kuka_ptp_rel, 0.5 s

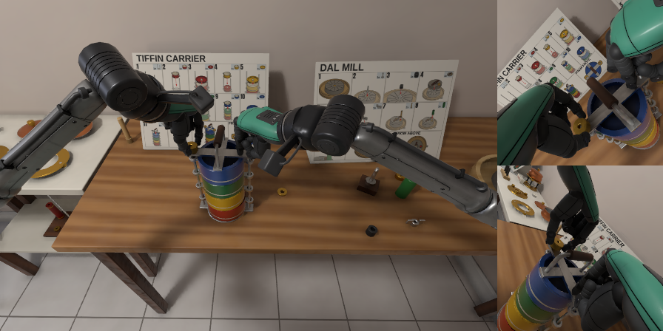R joints 53 42 -56 121 44 -54 25, 472 12 212, 25 26 -93, 66 66 36, 0, tips 21 44 80, 17 51 125, 6 44 74, -10 40 66, -22 38 60. L joints 50 41 -40 121 43 -91 38, 480 118 220, 1 -1 -100, -97 26 -1, 7, tips 13 -34 124, 19 -68 126, 6 -43 70, -9 -41 62, -22 -40 56. Torso joints 306. Base. Head 0 42. Camera 110 0 543, 70 0 -72, 0 -100 0

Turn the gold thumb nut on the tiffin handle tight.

R: PTP_REL {A1 0.03, A2 -0.04, A3 -0.01, A4 -0.14, A5 0.08, A6 0.05, A7 -0.08}
R: SET_index({index_x 0.0, index_y -1.1, index_z 0.0})
L: PTP_REL {A1 0.03, A2 -0.06, A3 -0.03, A4 -0.15, A5 -0.01, A6 0.04, A7 -0.06}
L: GRIP(0.0)
L: SET_thumb({thumb_x -8.6, thumb_y 5.3, thumb_z 1.9})
L: SET_index({index_x 8.3, index_y -5.8, index_z 2.3})
